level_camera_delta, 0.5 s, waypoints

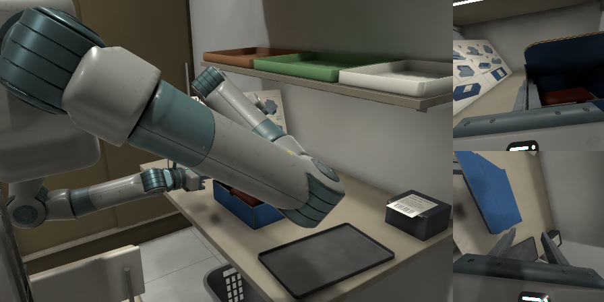R 99 347 905, 54 77 34, 82 -58 -1, 70. L -18 484 1103, 85 12 52, 52 0 -85, 3. Base. Camera 581, -2 35 94, 100 5 0

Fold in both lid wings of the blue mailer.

R441500571467465508500 L500502500499500501502 B500500500
